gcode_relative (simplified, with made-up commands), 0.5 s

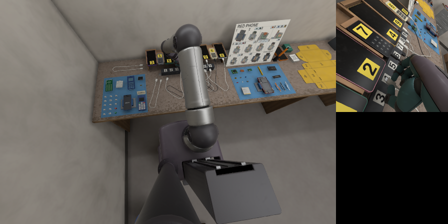R 658 -42 72, 3 0 -100, 1 -100 0, 2, tips 18 34 106, 18 58 107, 7 44 63, -10 42 56, -22 42 51. Base. Camera -1 147 793, 36 -5 -93, -13 -99 0

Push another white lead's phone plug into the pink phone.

G91 G1 X8.2 Y-0.5 Z-0.3 A-1.0 B1.4 C4.0 S0.0
